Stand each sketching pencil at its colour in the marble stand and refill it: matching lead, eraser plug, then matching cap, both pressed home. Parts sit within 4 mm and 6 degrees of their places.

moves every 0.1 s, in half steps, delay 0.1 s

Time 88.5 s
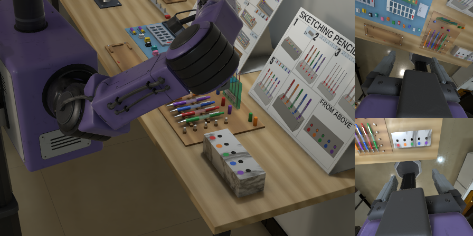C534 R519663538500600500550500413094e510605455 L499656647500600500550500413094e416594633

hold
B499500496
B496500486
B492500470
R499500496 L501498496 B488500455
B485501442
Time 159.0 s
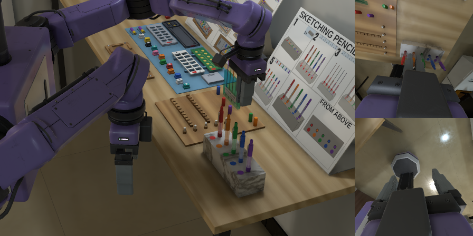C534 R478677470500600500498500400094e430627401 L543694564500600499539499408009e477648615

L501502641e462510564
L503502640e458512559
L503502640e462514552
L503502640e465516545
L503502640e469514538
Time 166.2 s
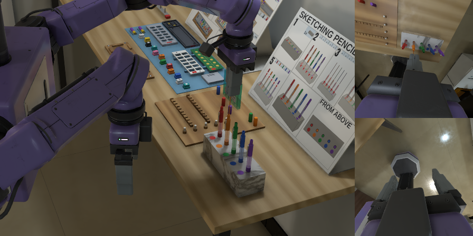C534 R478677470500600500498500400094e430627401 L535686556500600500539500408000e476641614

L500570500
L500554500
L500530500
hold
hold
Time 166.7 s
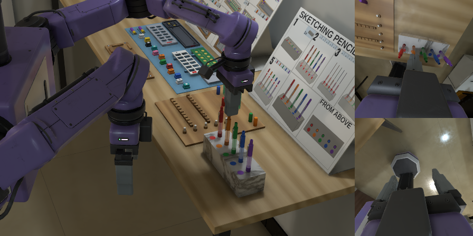C534 R478677470500600500498500400094e430627401 L535698556500600500539500408000e477648616

L500500500
hold
L500500500500500500510
L500500500500500500509
L499496502
L500480508
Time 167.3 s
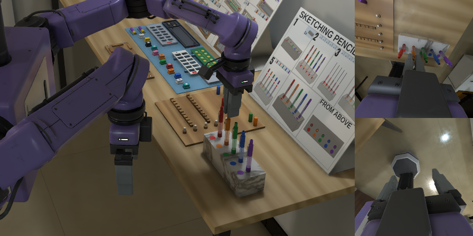C534 R478677470500600500498500400094e430627401 L535698556500600500539500408009e477648616

L502466522
L506468559e480494532
L509482595e471506552
L511494625e465518563
L512502636
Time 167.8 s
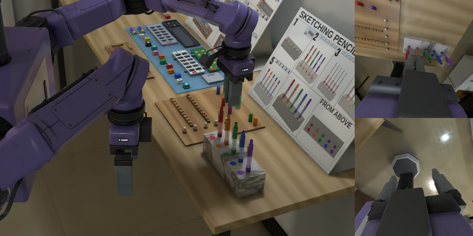C534 R478677470500600500498500400094e430627401 L536693564500600500539500408009e474647620

L513502639
L513502638
L513500638e465518545
L513502638e465522541
L513504638e472520533
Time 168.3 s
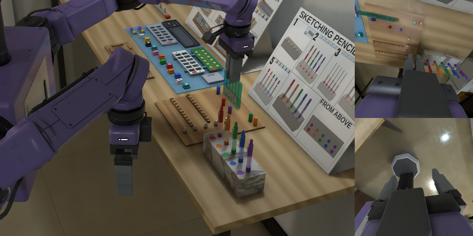C534 R478677470500600500498500400094e430627401 L539693593500600500539500408009e465650632

L515502637e476514525
L514502635e480508518
L512504627e485510514
L509516599e491514511
L505528565
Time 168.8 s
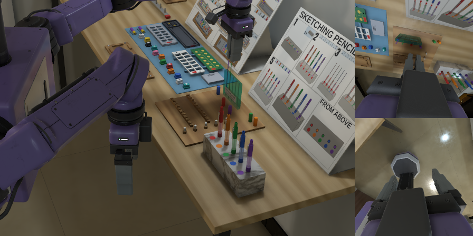C534 R478677470500600500498500400094e430628401 L542694622500600499539500408009e461653638

L505524532
hold
L501502502
hold
hold
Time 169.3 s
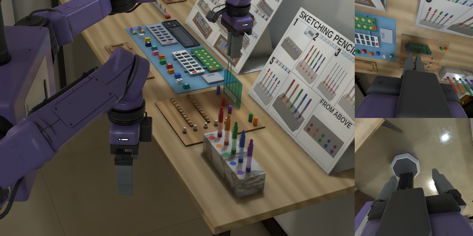C534 R478677470500600500498500400094e430627401 L543698631500600500539500408009e460655639

hold
hold
L499516498
L499534498
L499548498
L500548500
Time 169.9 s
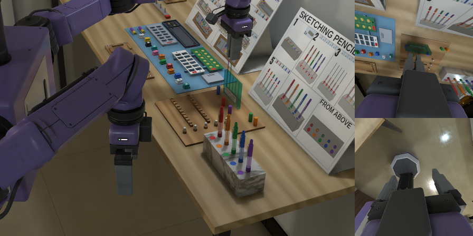C534 R478677470500600500498500400094e430627401 L542700630500600500539500408009e460656639

L500534500
hold
hold
hold
L499498498500500500497
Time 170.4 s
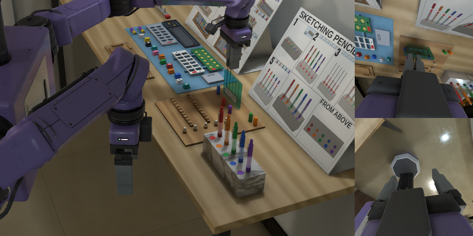C534 R478677470500600500498500400094e430627401 L542707631500600500539500408009e459658640

hold
L500500500500500500497
L500500500
L500496500
L500478500
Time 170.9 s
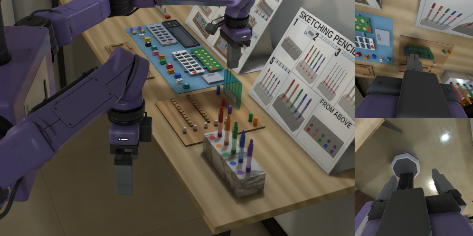C534 R478677470500600500498500400094e430627401 L542707630500600500539500408000e459658640

L500454500
L500420500
L499396498e506464486
L499378498e511458480
L498372494e513452474
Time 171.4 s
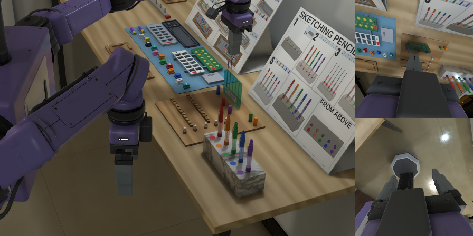C534 R478677470500600500498500400094e430627401 L542693630500600500539500408000e460653639

L498374478e516446469
L499380459e517444462
L497388437e518442458
L497400420e516442454
L496420402e513448455
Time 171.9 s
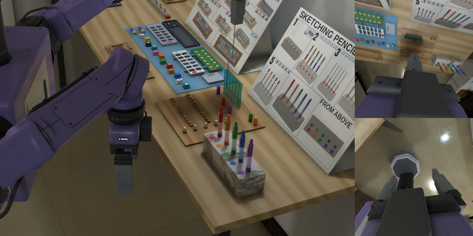C534 R478677470500600500498500400094e430627401 L542667623500600500539500408000e463642632

L494442388e513456457
L493468377e513468463
L494486371500500500500e515478465
L495502369e517486464
L495510369e520490461
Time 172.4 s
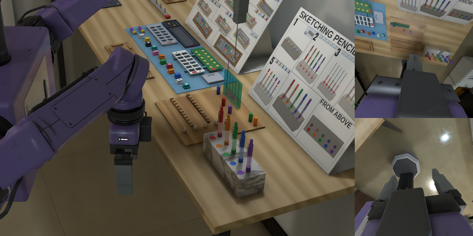C534 R478677470500600500498500400094e430627401 L541657598500600500539500408000e466633623

L494516371e521492457
L494520371e525496454
L494526371e526498449
L494528371e526500445
L495530375e525502441
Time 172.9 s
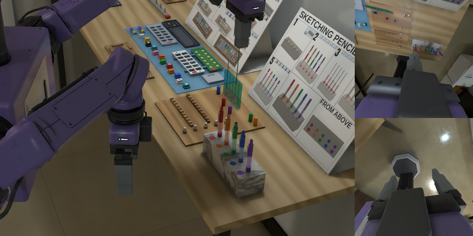C534 R478677470500600500498500400094e430627401 L540661570500600501539501408000e471632614

L494530381e525502439
L495526400e521504447
L496520424e516504458
L499510457
L499504482
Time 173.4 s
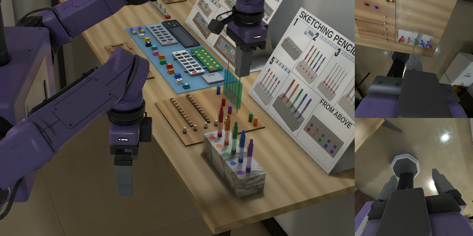C534 R478677470500600500498500400094e430627401 L539667548500600501539501408000e476632601

hold
hold
hold
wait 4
L501512502
L502524501499500502500
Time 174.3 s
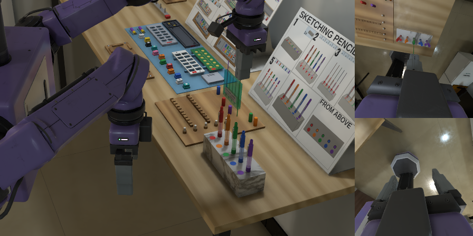C534 R478677470500600500498500400094e430627401 L539667547500600500539500408000e477632600

L502532501
L502534501
L500546500
L498564501e508534521
L498580499e510542522
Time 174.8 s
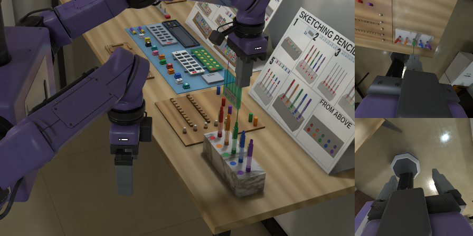C534 R478677470500600500498500400094e430627401 L539673547499600500539500408000e478635602

L500586500e510544522
L500586500e509540518
L500584500e509542516
L498572499
L500554500
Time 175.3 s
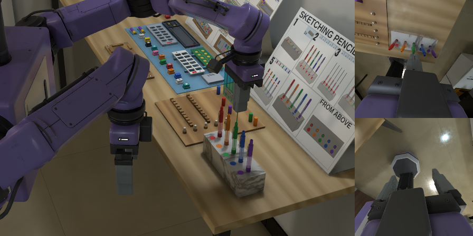C534 R478677470500600500498500400094e430627401 L539691547499600500539500408000e480643606

L500530500
L500514500
hold
hold
hold
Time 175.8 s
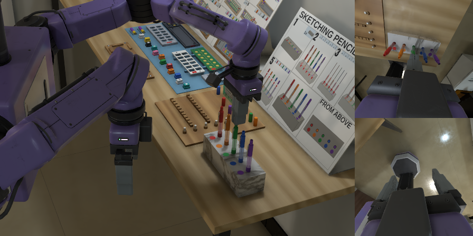C534 R478677470500600500498500400094e430627401 L539698547499600500539500408000e480647607

L500500500500500500510
L500498500500500500509
hold
hold
L499490504
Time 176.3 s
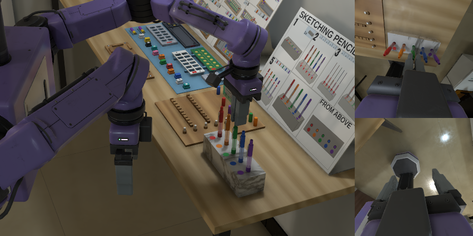C534 R478677470500600500498500400094e430627401 L539698547499600500539500408009e480647607

L499472513
L501464541
L501474581e477496552
L503490615e467508575
L503500634e461516583
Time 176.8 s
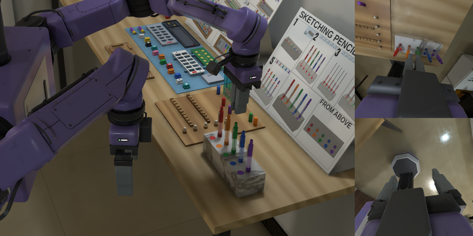C534 R478677470500600500498500400094e430627401 L539693555499600500539500408009e478645610

L503502640e458516580
L501502639e457514572
L500500637e456514566
L503500638502500499500e454514560
L503500640e458516553
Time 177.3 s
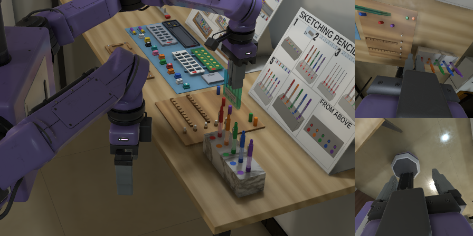C534 R478677470500600500498500400094e430627401 L540694585499600499539500408009e470648627

L503502640e461516546
L503502638e465514539
L503502638e466516534
L503502638e472512526
L502502636e477510521
